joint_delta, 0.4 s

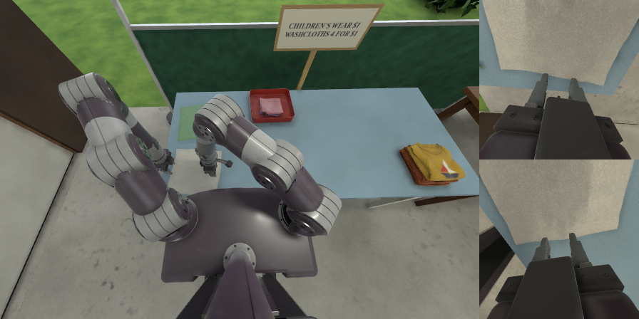R joints -51 54 11 100 0 15 -33, 306 121 62, 1 0 -100, 100 -9 1, 41. L joints 29 47 18 116 -6 0 -119, 327 342 60, 0 0 -100, -100 10 0, 43. Torso joints 745. Base. Camera 0 3 839, 42 -2 -91, -3 -100 0

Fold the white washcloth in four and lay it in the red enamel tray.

R501506502496502496497500 L501509498496498497502500 B501499500
